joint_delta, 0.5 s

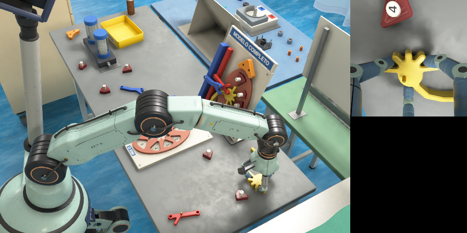R joints 11 43 55 3 71 -89, 620 -112 21, 1 1 -100, 21 98 1, 54, tips 0 -34 146, 31 16 146, -32 18 146. Torso joints 135. Base. Camera 194 -767 1104, 14 67 -73, 98 -20 0

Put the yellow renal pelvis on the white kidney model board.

R500496494500510500482t500509498i488494497m514493496 B500500500
